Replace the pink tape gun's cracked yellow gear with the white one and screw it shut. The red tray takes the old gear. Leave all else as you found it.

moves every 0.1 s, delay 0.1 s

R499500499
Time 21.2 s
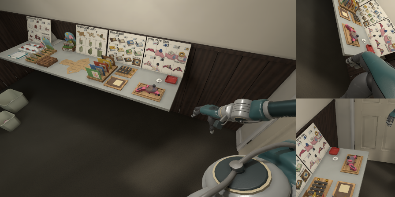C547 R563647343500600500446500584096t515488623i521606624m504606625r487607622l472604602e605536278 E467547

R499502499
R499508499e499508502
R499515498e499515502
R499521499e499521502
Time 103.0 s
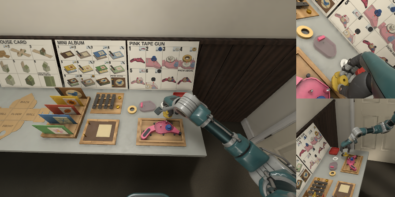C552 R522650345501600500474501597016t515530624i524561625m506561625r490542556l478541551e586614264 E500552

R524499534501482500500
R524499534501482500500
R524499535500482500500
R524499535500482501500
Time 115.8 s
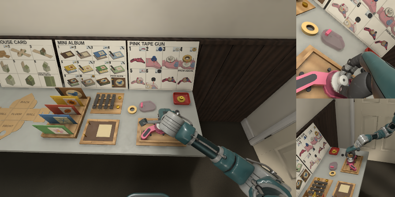C552 R512658331500600500503500600016t515530624i525561626m507561625r490543556l478542551e580622259 E500552

R499505499
R499505499
R499505499e503499501
R499505499
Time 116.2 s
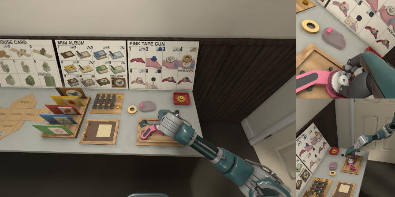C552 R512660331500600500503500600016t515530624i525561626m507561625r490543556l478542551e580622258 E500552

R500505500
R499505499
R499505499
R499504499t502513497m499496499
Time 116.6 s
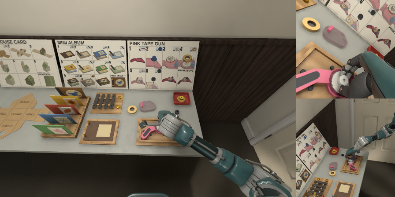C552 R512662331500600500503500600016t515530624i525561626m507561625r490543556l478542551e580622258 E500552

R499503499
R499502499
R499502499
hold
R499503499
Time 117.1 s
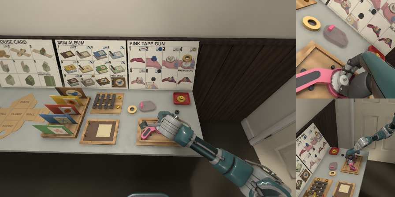C552 R512663331500600500503500600016t515530625i525561625m506561625r490543556l478542551e580622258 E500552

hold
R499499499
hold
hold
hold
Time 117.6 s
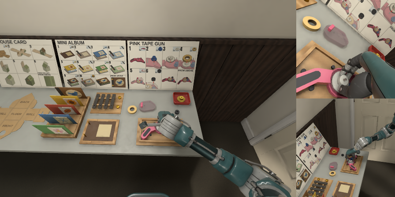C552 R512663331500600500503500600016t515530625i525561625m506561625r490543556l478542551e580622258 E500552

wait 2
R500500499t502508498i498494499m500497499
Rt500502500i500498500m500499500
Rt500499500i500501500m500501500
Rt500499500m500502500
Rt500498500i500502500m500502500
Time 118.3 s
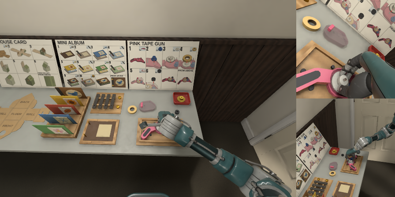C552 R512663331500600500503500600018t515529625i525562626m506561626r490543556l478542551e580622258 E500552

Rt500498500i500502500m500503500
Rt500494500i500507500m500507500r500499502l500499501
Rt500490500i500514499m500512500r500498504l500498504
Rt500486500i499518499m500515500r500498507l501497504
Rt500484500i499517500m500517500l501499505
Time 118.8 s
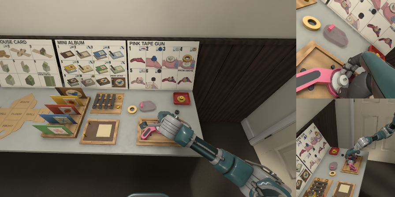C552 R512663331500600500503500600031t515523625i525569626m506569626r490542557l478541552e580622258 E500552

Rt500484499i499515500m500515500
Rt500486499r500500502l500500503
Rt500495499i500504500m501509500r500500502
Rm501506500l500500502
